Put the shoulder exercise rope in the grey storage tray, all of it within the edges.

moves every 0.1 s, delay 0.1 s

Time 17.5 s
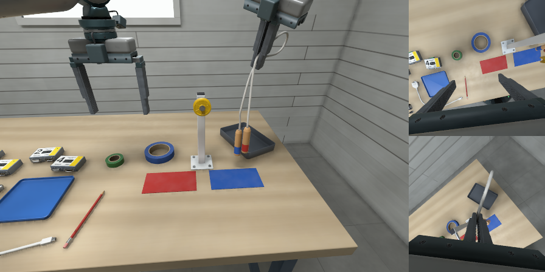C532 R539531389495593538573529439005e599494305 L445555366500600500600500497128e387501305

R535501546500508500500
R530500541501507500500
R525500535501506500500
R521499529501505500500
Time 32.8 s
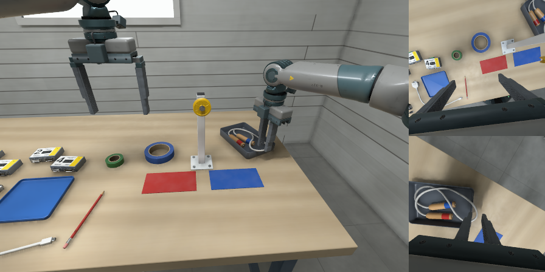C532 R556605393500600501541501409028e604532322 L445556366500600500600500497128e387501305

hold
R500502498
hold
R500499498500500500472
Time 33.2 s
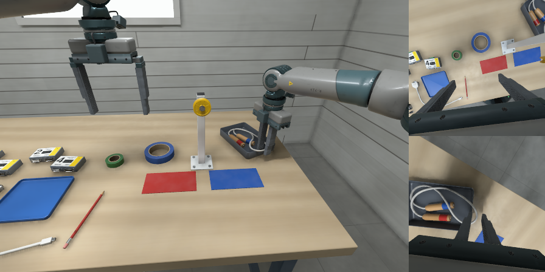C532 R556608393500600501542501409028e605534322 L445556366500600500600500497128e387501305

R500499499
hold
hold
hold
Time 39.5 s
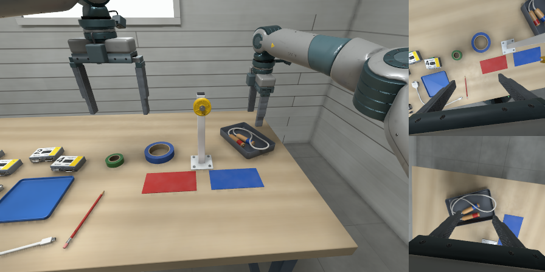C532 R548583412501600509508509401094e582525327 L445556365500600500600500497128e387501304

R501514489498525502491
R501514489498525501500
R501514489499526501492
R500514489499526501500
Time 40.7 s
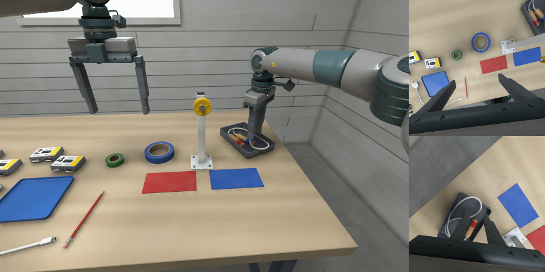C532 R548597403502600503430503429032e589527326 L445555365500600500600500497128e387501304

R500515489498525502496
R500518490498522501500
R500522492499518501500
R500525494
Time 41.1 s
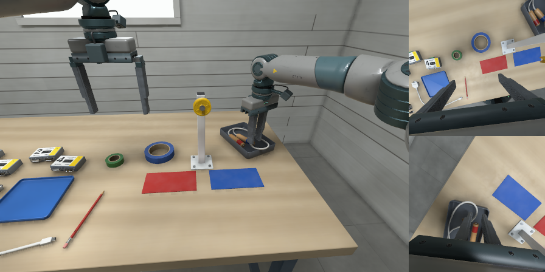C532 R548602400500600501414501449028e591528326 L445555366500600500600500497128e387501305

R500525497500506500500
R501519498
hold
hold
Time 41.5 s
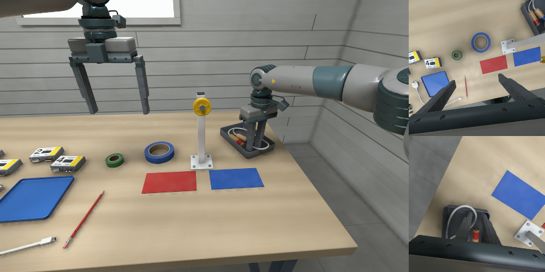C532 R548610399500600500411500455028e593532326 L445555366500600500600500497128e387501304

hold
hold
R500499498500500500472
hold
hold
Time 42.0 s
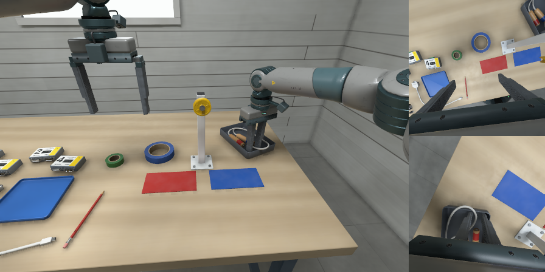C532 R548610399500600500411500455018e593532327 L445555365500600500600500497128e387501305

R500499499
R499499500500496500500
R497499502500488500500
R496500504500481500500e489505505
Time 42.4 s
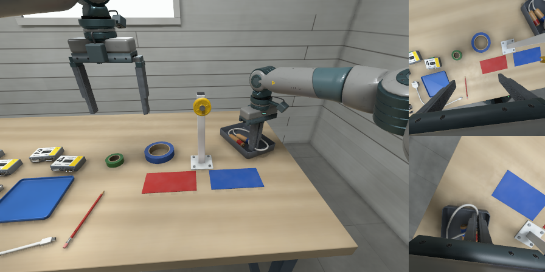C532 R548610399500600500411500455005e593532327 L445555366500600500600500497128e387501305

R494500505500476500500
R494500506500474500500
R494499506500473500500
R494499506500473500500
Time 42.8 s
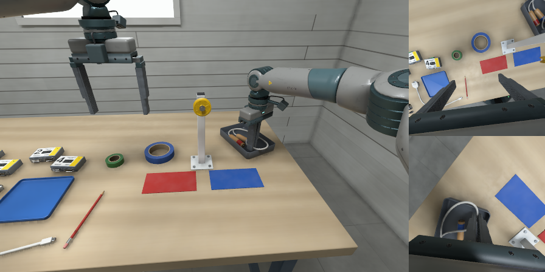C532 R546611401500600500423500436005e590533328 L445556366500600500600500497128e387501305

R494499506500473500500
R494503504500477500500
R496510503501484500500
R499513500501493500500
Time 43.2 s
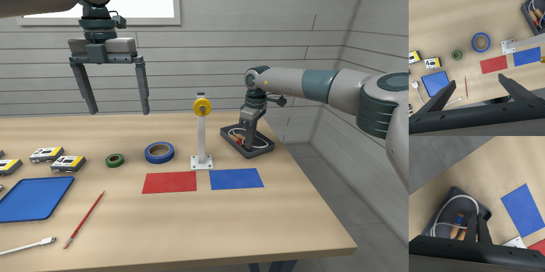C532 R544611403500600500444500417005e587535329 L445556365500600500600500497128e387501305

R502513498501503500500
R506509496500511501500
R508505496500517501500
R507502496500517501500
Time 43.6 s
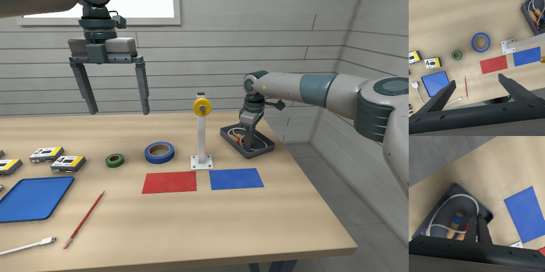C532 R544615403500600500446501416005e588537329 L445556365500600500600500497128e387501304

R505501497500512500500
hold
hold
hold
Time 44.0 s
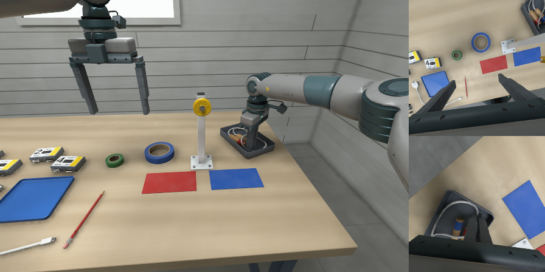C532 R546616402500600500434500425005e589537329 L445556365500600500600500497128e387501305

hold
R501498499500500500521
R502497500
hold
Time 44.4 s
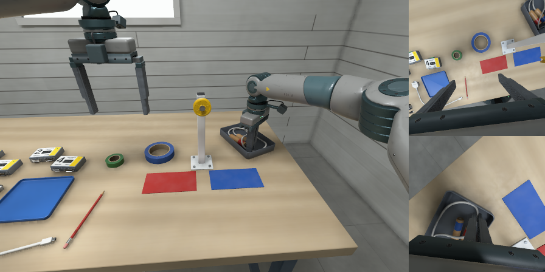C532 R546616402500600500434500425007e589537329 L445556365500600500600500497128e387501305

R502498500
hold
hold
hold
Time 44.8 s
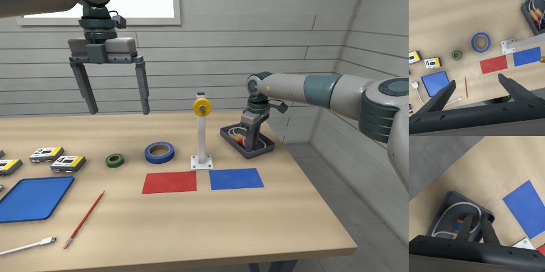C532 R547615403500600500434500425026e589537329 L445556365500600500600500497128e387501305

R499497497
R498494495
R497487495
R497481495
R498475496
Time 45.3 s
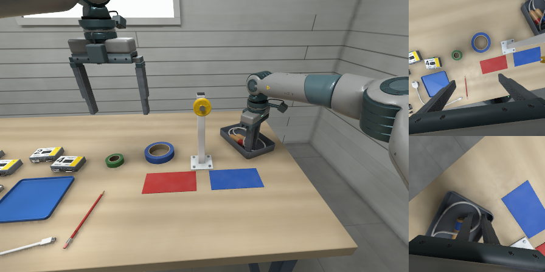C532 R546614402500600500434500425026e590537329 L445556365500600500600500497128e387501304

R498470497500500500508
R500462500
R501453505501500500540
R504446514503500500540
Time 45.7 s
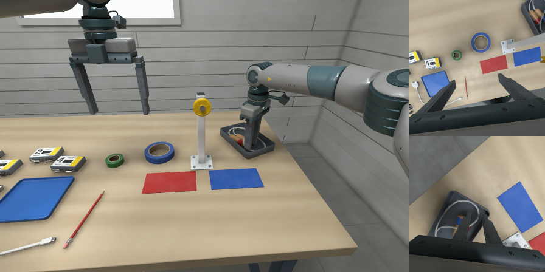C532 R545606401500600500434500425034e589532328 L445556365500600500600500497128e387501305

R505443523506500501540
R507441531508500501540
R508443533508500501539
R506457525506500500500
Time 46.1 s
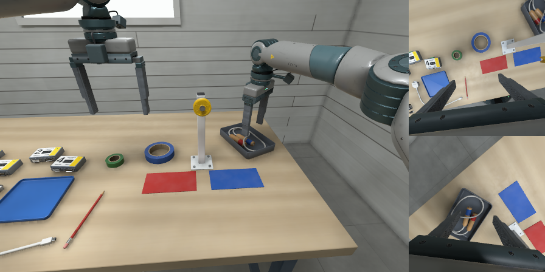C532 R547589408499600505434503425112e585526327 L445556366500600500600500497128e387501305

R504475514
hold
R501496501
hold
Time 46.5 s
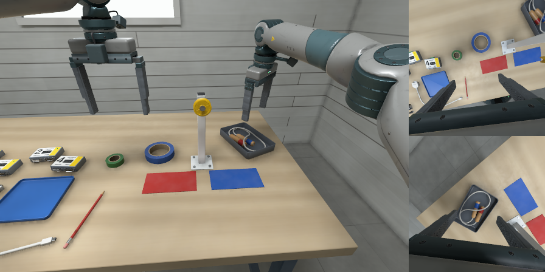C532 R548579414499600509434506425120e578524328 L445556366500600500600500497128e387501305

R501499499501500500500
hold
R501499498
hold
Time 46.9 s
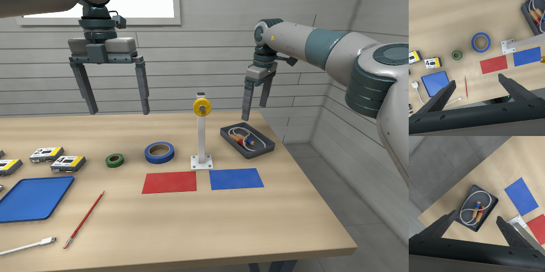C532 R548579414499599510434507425120e578524328 L445556365500600500600500497128e387501304

hold
hold
hold
hold
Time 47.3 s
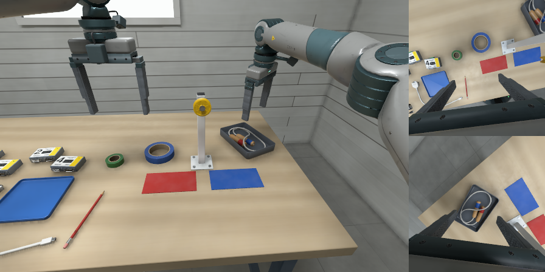C532 R548579414499599510434507425120e578523328 L445556365500600500600500497128e387501305

hold
hold
hold
hold
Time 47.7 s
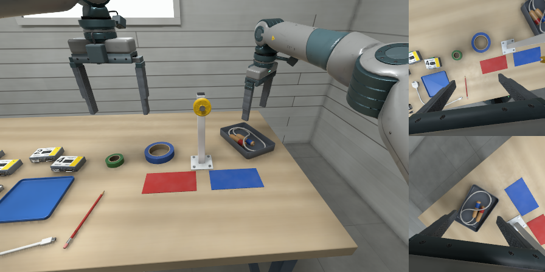C532 R548579414499599510434507425120e578523328 L445556365500600500600500497128e387501304

hold
hold
hold
hold
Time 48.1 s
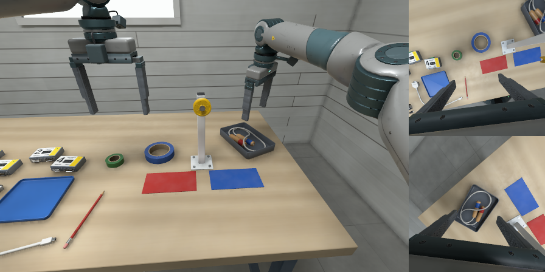C532 R548579414499599510434507425120e578523328 L445556365500600500600500497128e387501304

done
